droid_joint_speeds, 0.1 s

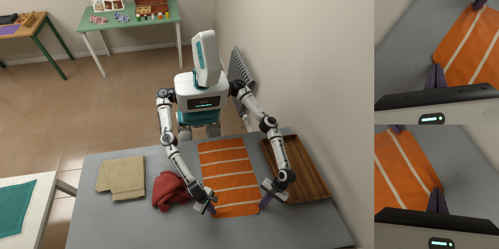R joints 82 2 -77 28 88 -65 -29, 715 -38 18, 30 35 -89, 77 -64 1, 2. L joints 83 23 -82 31 102 -68 -47, 716 237 18, 30 -35 -89, -76 -65 0, 2. Torso joints 270. Base. Camera 886 -160 1143, -58 4 -82, 12 99 -4

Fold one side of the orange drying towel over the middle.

[0.00, 0.00, 0.00, 0.00, 0.00, 0.00, 0.00, 1.00, 0.00, 0.00, 0.00, 0.00, 0.00, 0.00, 0.00, 1.00, 0.000, 0.000, 0.000, 0.00]
